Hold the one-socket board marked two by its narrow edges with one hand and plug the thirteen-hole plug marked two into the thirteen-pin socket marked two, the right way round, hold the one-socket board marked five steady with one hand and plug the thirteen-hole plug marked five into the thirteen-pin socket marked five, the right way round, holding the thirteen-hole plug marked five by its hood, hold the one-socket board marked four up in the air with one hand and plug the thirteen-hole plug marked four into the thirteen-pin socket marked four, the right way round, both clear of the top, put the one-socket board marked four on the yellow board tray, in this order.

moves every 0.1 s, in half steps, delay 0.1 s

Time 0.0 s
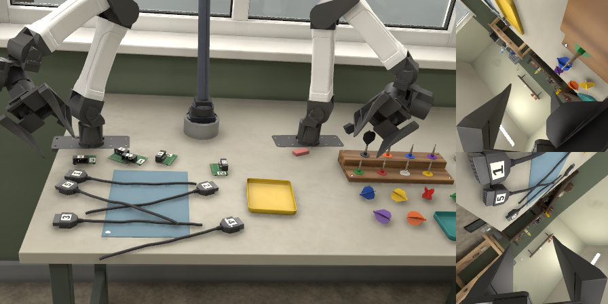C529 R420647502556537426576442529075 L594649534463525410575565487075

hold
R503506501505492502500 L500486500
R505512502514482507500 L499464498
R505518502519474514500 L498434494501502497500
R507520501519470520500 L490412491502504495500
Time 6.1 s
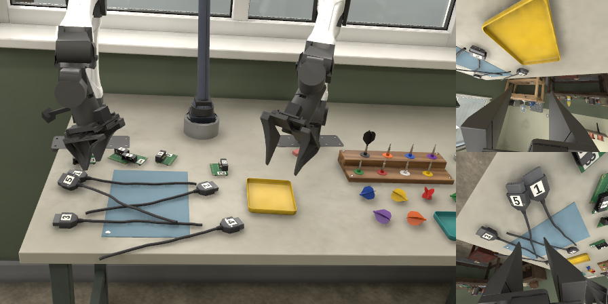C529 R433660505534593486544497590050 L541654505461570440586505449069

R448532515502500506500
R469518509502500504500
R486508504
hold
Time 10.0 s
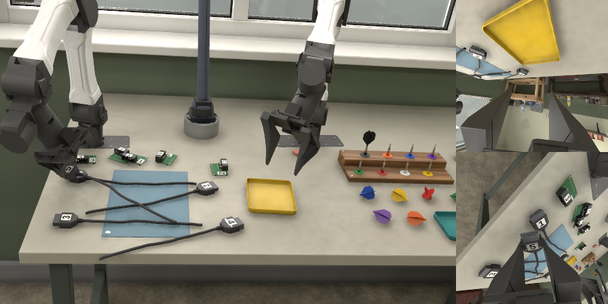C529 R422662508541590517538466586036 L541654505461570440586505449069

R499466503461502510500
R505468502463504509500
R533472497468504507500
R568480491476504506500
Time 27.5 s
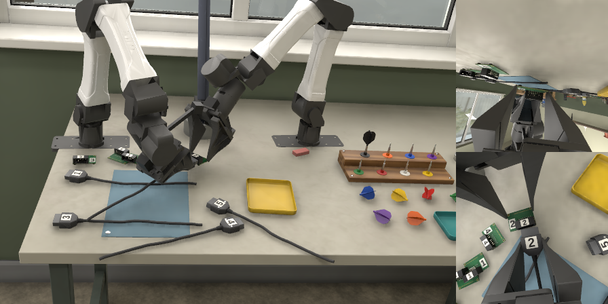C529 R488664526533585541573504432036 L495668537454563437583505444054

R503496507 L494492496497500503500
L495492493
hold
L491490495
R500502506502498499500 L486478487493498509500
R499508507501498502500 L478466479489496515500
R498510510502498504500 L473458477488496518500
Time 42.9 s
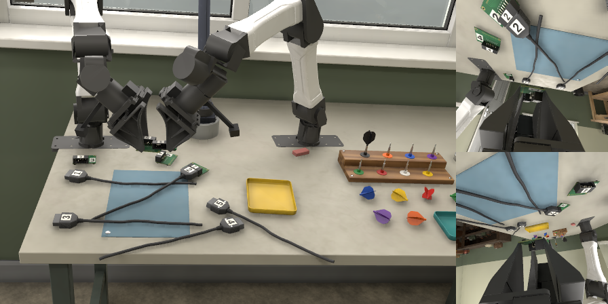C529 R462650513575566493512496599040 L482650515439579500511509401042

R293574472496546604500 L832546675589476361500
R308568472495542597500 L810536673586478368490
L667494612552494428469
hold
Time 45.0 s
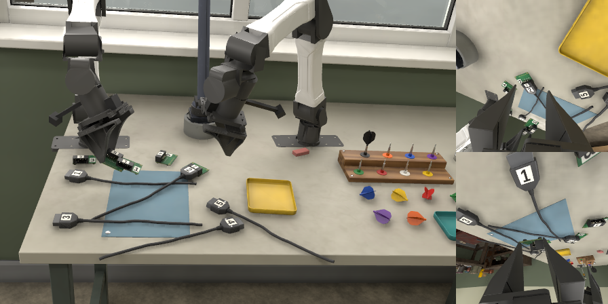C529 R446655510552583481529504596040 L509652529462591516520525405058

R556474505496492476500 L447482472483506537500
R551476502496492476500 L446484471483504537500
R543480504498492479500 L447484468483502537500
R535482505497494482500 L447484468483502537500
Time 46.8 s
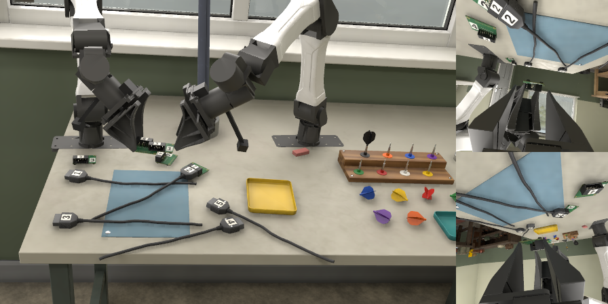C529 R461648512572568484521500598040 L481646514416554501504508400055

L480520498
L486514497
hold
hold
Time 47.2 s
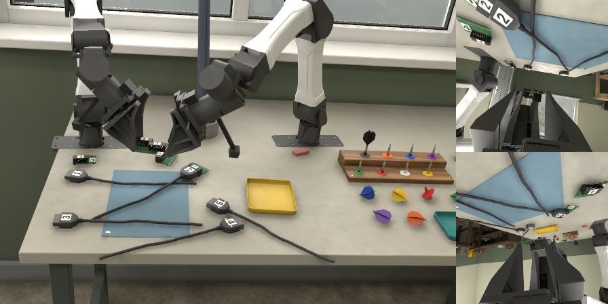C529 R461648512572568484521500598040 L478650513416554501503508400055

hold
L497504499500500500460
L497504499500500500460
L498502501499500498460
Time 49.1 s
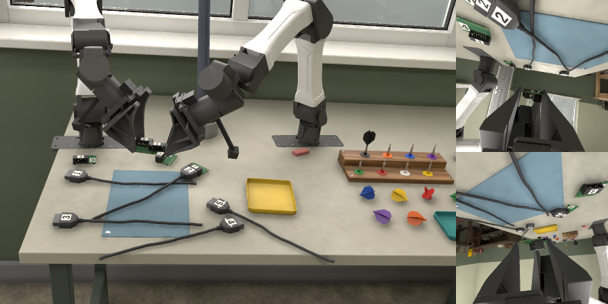C529 R461648512573566484521500598052 L478650513416554501503508400040

R506508500503494486500
R506508500504494483500
R506506500504494483500
R506506500501494487500
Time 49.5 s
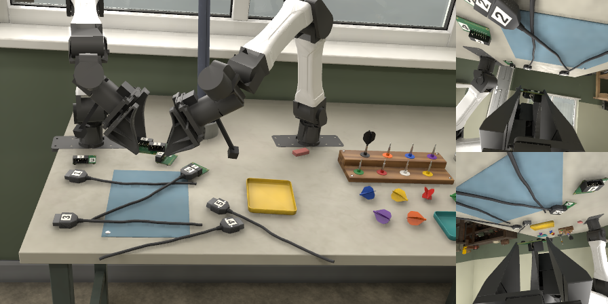C529 R463649512580559489517497599052 L478650513416554501503508400040

R504506498500496489500
R502504499501496493500
hold
hold
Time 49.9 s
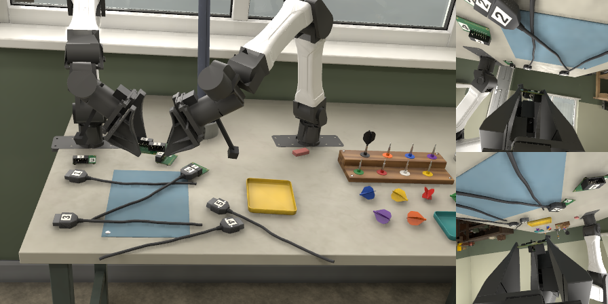C529 R463650512584554492513495599052 L478650513416554501503508400040

hold
R500498500499500498460
R500498500499500498460
R501498502500500500460 L499502498499500498500
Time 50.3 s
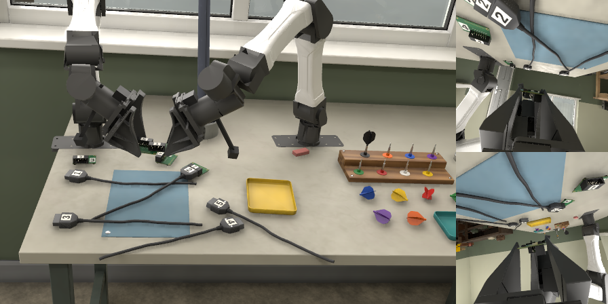C529 R463650511584554491513495599041 L478650513416554502503508400040

hold
hold
hold
R495504498499496503500 L504508500501504497500
R490508498498492505500 L512510502503508497500
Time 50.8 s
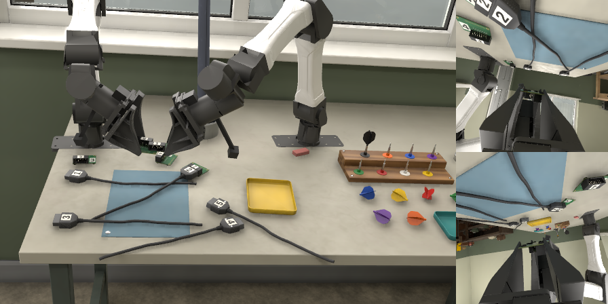C529 R463650512584554491513495599041 L478650513416555502504508400040

R487512499495488509500 L515512509504514494500
R486514502494486511500 L523514514506518493500
R482518503495484513500 L531518517508520494500
R477522503494482516500 L535522522510522493500
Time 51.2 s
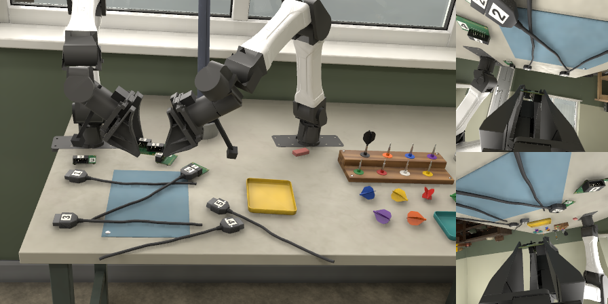C529 R462650510583556494509496599041 L478650512417556504500509400041

R473526503492482516500 L543524525512522493500
R470526502490482517500 L547524528512520493500
R470524502 L545524529512516493500
R470524500493492518500
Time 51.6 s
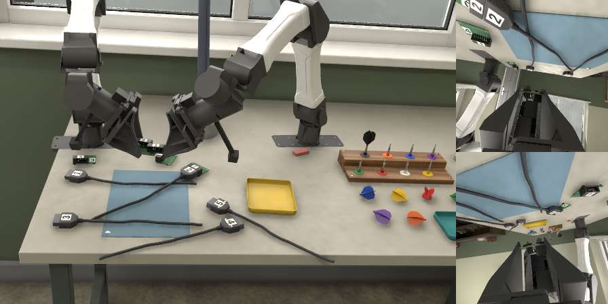C529 R462651511583556501500497600044 L479650511417555511493509401041

hold
L540524529
R469524498495500519500
R467524499498506520500 L541528526512502486500
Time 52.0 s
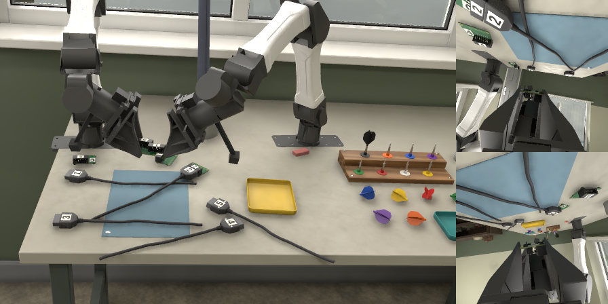C529 R462651511583556502499498600044 L479650511417555511492509401041

R465526500500514522500 L544530523513494484500
R466526501500520522500 L545534520511486480500
R466526501502522521500 L548536517510482478500
R467524503504524520500 L549536512509478479500
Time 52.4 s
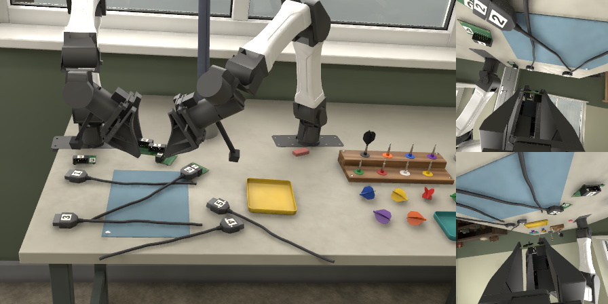C529 R462651511583556495508497600041 L479650512417555506499510400041

R467524503506524519500 L550538505508474477500
R462526503509528520500 L555542501509472475500
R459530500510530524500 L561544496510470472500
R455532497511534526500 L567546489511464469500
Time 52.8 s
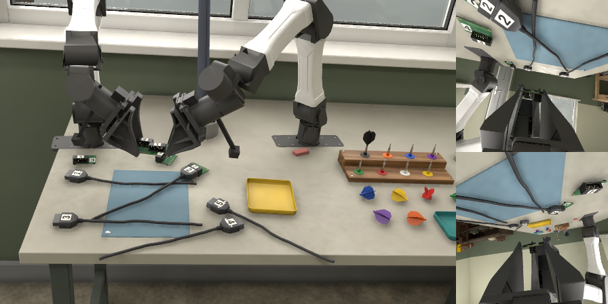C529 R462651512582557490516495599041 L479650513417556500506509401040

R449532493512538528500 L573548482512458467500
R441536490514544529500 L579552476511450465500
R438538487513546531500 L585554471513446464500
R434542487514550533500 L591558468514442461500
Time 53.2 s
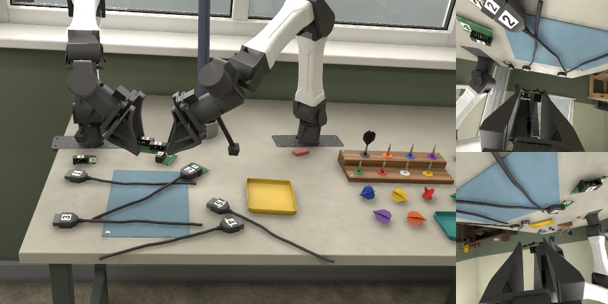C529 R462651513581557485522494597041 L479651514418557494512507401041

R428542483515554535500 L596558466516438461500
R428544483 L598560465516440461500
R429544480515546535500
hold
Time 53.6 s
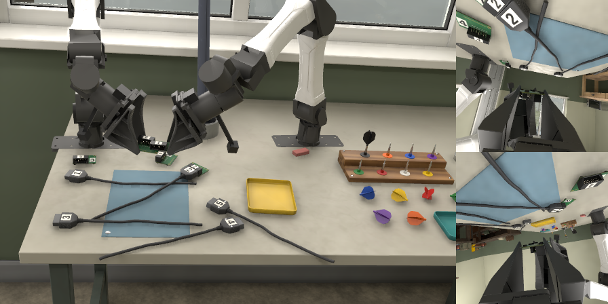C529 R462651514580557482527493596041 L479651514418557489518507402043

R427544481
L598558465
hold
hold
R437540483513534531500 L584552469514460466500
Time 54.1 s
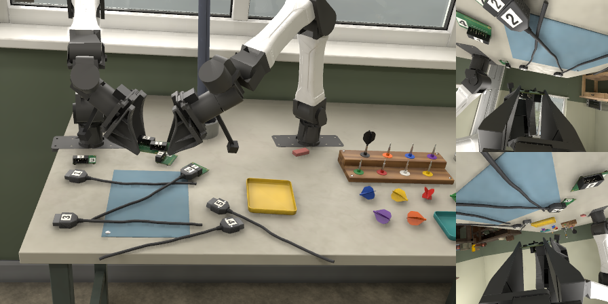C529 R462651514580556482527493596041 L479651514418557489518507402042

R445534484512524528500 L571544472514470470500
R454526484509516522500 L557536471512478477500
R464518482506510519500 L545526472510484483500
R475512487504504514500 L534518477508490488500
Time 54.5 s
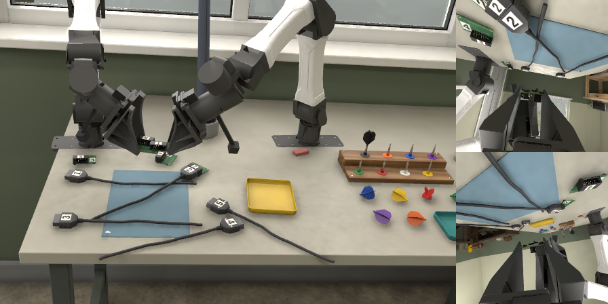C529 R462651513581556485522494597041 L479651514418556495511507401040

R484504487503500507500 L520508481506494493500
R492498490500496500500 L510500487501502497500
R501496497498490496500 L502494495501510502500
R504496498 L501494497
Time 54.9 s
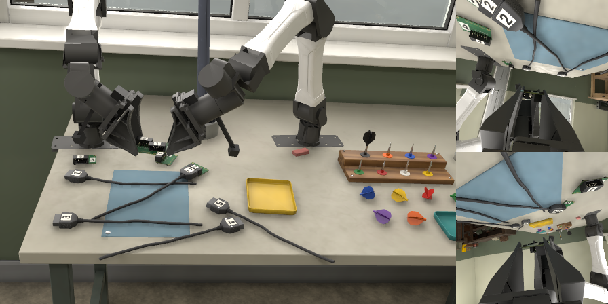C529 R462650512583555490516494599040 L479650513417556498507507401039

R504496498497494499532 L502496499501506502500
hold
L498496501499504503500
hold
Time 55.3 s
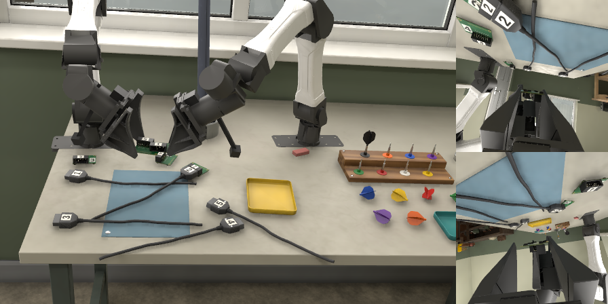C529 R462650512583555491513495599072 L479650513417555501504509400039

hold
hold
R484478504499500498500
R466460508500502500500
R454452500500514506500
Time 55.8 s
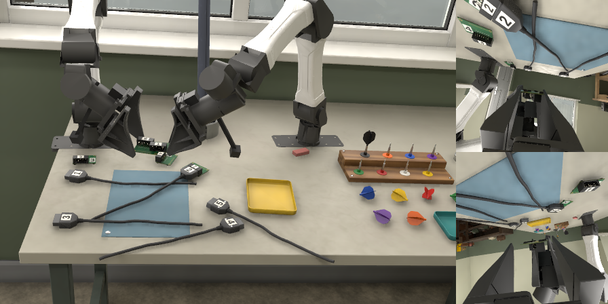C529 R459647512583555491514495599072 L479650513417555501504509400039

R449458493504524514500
R453472487503530518500
R461484484506534519494 L498498496499504503500
R466492486506536519500 L498502494497516503500
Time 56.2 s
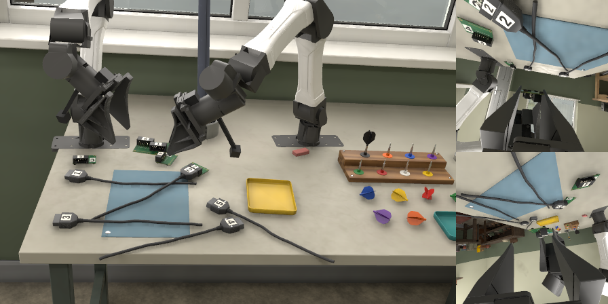C529 R450641510574564478533495594066 L479650513417555502504509400039

R465492484508536518500 L499506492495528504500
R465492484509536520500 L497508488495536504500
R467492484509536520500 L499506487495538504500
R466492486510536519500 L498504490496536506500
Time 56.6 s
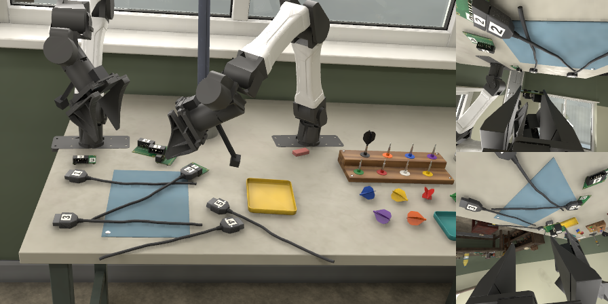C529 R444640508557575466556495583066 L479652512418554518482506402039

R466492486511536517500 L499504492496530506500
R466492486511536517500 L498502494498520505500
R469492487513536516500
R469492487515536515500
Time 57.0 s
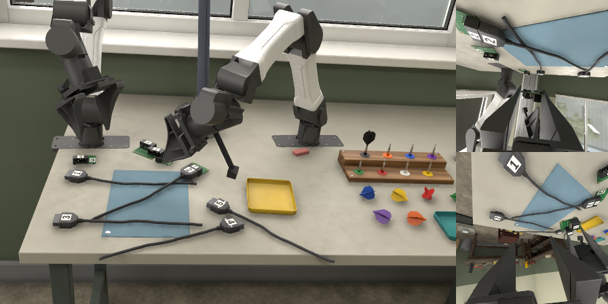C529 R437639505539583460575497566066 L479653511421553530467504406039

R469492487517536515500
R474494489516534513500
R482498493518534512500
R498502496518536512500
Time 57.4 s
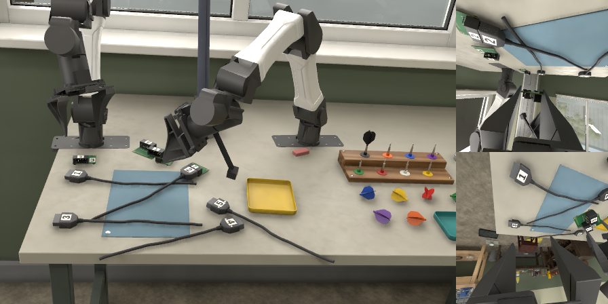C529 R432638503521590463589498546066 L479653511421553530467504406039

R514506498519536509500
R530510498518536507500
R535512500520536507500
R538512502520536507500
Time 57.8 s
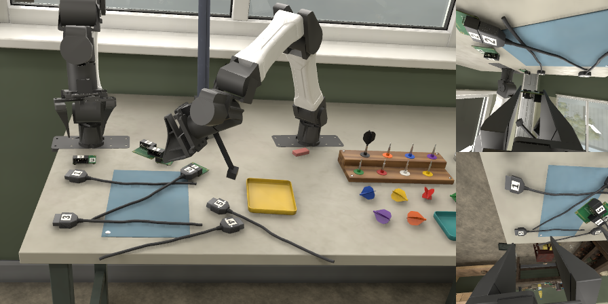C529 R436640503508596472597499523066 L479653511421553530467504406039

R538512503519536505500
R539512501520536502500
R539512501520536502500
R539512501520536502500
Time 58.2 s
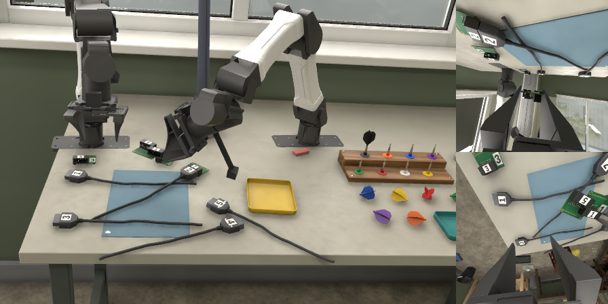C529 R444642503500599485600499498066 L479653511421553530467504406039

R542510502522536500500
R542510502521536498500
R544512501521536498500
R542512502520536496500
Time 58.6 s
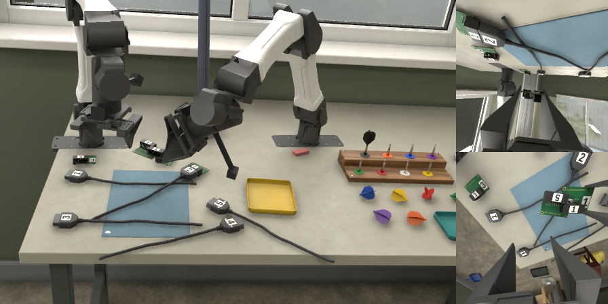C529 R452645504499600499597501474066 L479653511421553530467504406039

R542510502519536494500
R538508503518534492500
R534508503517528493500
R522506501509518496500
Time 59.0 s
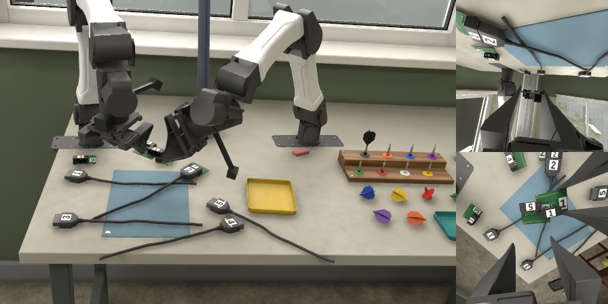C529 R459647505504599511588502453066 L479653511421553530467504406039

hold
R504500498
hold
R504502500
R507510506
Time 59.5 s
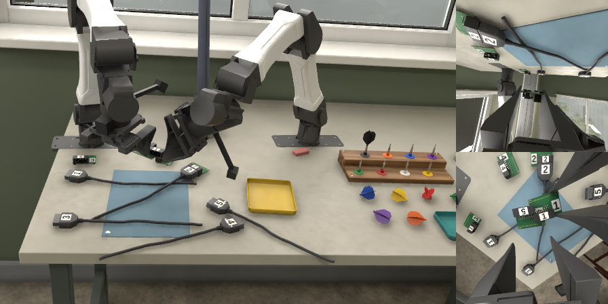C529 R460647505505599512587502450066 L479653511421553530467504406039

R507520512502502499500
R510526518
R513524516500502500500
R513518514497502499500
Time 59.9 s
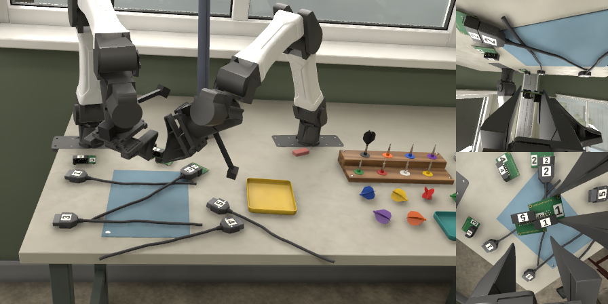C529 R462651507505599513586503449066 L479653511421553530467504406039

R511512515
R508508514
R509506511
R506504508
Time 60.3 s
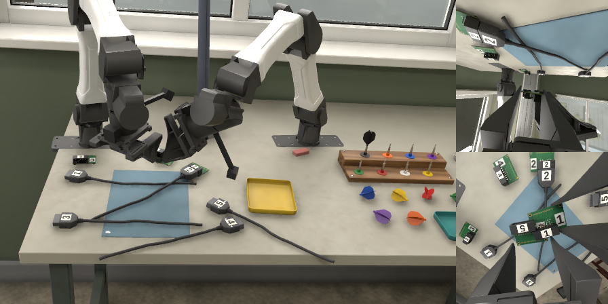C529 R463653509505599512586502449066 L479653511421553530467504406039

hold
hold
R503498501500502500460
R503498501500502500460
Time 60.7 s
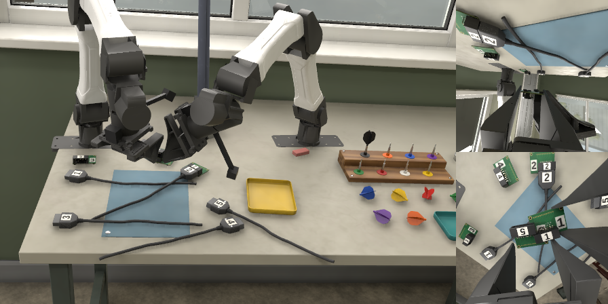C529 R463654510505599512586502448056 L479653511421553530467504406039

R503498501499500498460
R501498502499500498490
R501498502500500500490
R503498503500498500490
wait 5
L497498497501500502511
hold
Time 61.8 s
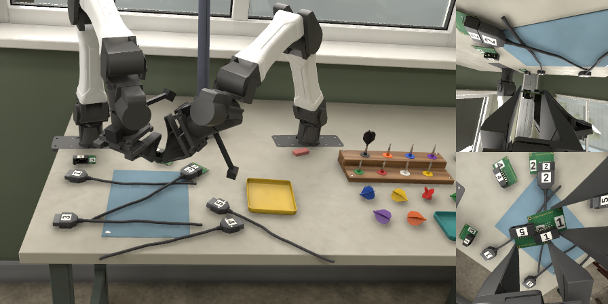C529 R463654510505599512586502448054 L479653511421553530467504406048

hold
hold
L508492494
L523482488500500500500
L545480479496502495500
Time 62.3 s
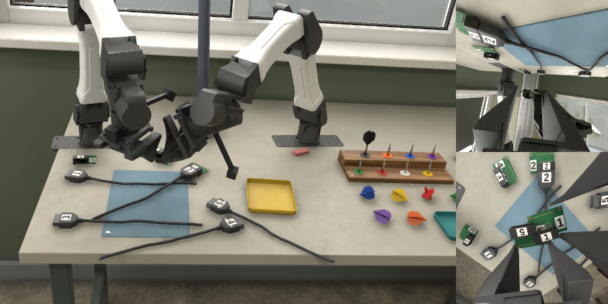C529 R463654510505599512586502448054 L480652511421553530467504406050

L564486471492508490500
R506494493495500493500 L580506464489512485500
R514484481488502481500 L585530460489516483500
R521476472483504470500 L582546459489516485500
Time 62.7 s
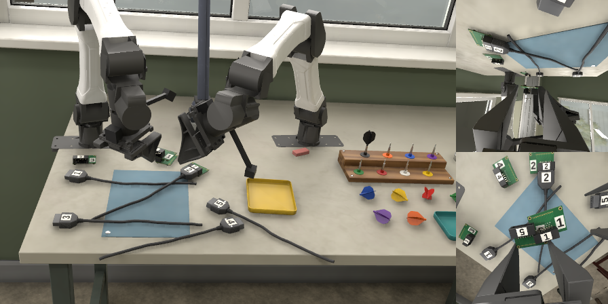C529 R464653509507599510585499448054 L493651505427561531462501407050

R520474465481506465500 L574554460492516490500
R521472463480506463500 L565552464494514496500
R523472462480506463500 L553544471497512499500
R524470459478506464500 L535530481
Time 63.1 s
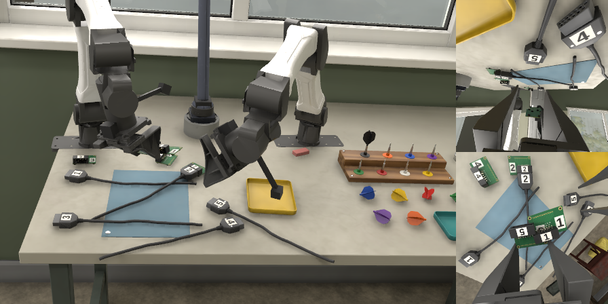C529 R468648502530595497580473447054 L507661498434567535453499412050

R522468458478506464500 L517516489
R520468461478504464500 L507506495498500501500
R520468461480506463500
R521474463480506463500
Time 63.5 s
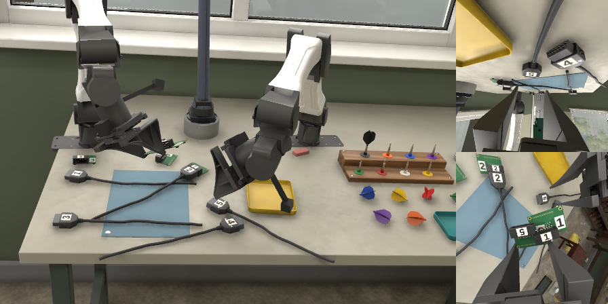C529 R473643494552584483568447450054 L510663496434566535451498413050

R520480461478506464500 L502502499
R522490460478506464500
R522496460477506462500
R520502461477506462500
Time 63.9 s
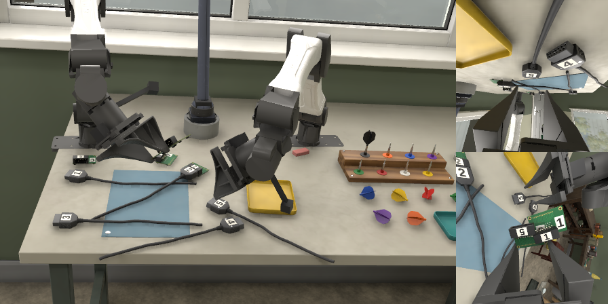C529 R477641486569565470551426456054 L511664496434566536451498413050

R520504461478506464500
R520504461480506463500
R519506462480504463500
R518508464480504463500
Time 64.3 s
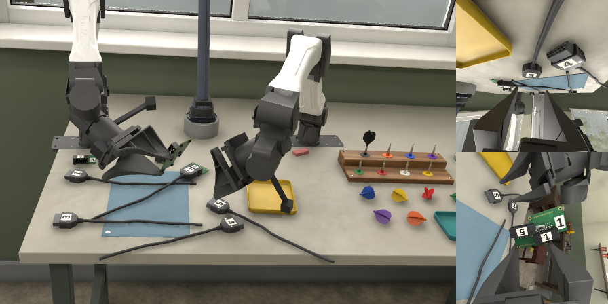C529 R481641478581541458528410466054 L510664496434566536451498413050

R518506464480504463500
R516504467482506467500
R515504468483506470500
R510504478486502478500
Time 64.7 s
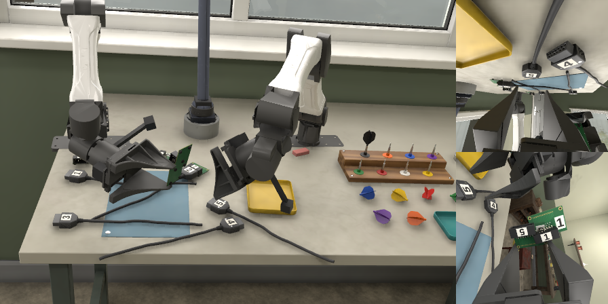C529 R485643471586515451505403478054 L510664496434566536451498413050

R508502492493500488500
R504500500
R503498501
hold
